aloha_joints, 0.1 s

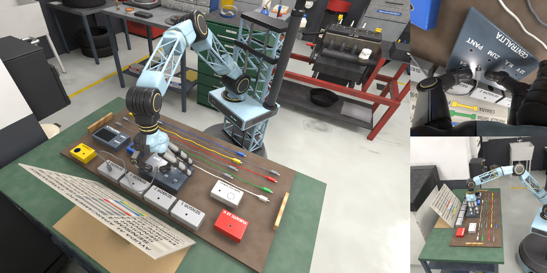R joints -2 40 42 73 -22 68 -103, 767 382 47, 5 16 -99, -82 58 5, 23, tips 0 -24 157, 30 124 157, 0 22 160, -30 124 157. Torso joints 241. Base. Camera 933 887 704, -44 -58 -68, -82 56 5
[-0.032, 0.706, 0.737, 1.271, -0.378, 1.192, -1.797, 0.15, 0.000, -0.024, 0.157, 0.030, 0.124, 0.157, 0.000, 0.022, 0.160, -0.030, 0.124, 0.157, 0.241, 0.000, 0.000, 0.000]

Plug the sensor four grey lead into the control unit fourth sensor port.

[-0.032, 0.706, 0.737, 1.274, -0.377, 1.190, -1.796, 0.14, 0.000, -0.023, 0.158, 0.030, 0.125, 0.157, 0.000, 0.020, 0.160, -0.030, 0.124, 0.157, 0.241, 0.000, 0.000, 0.000]
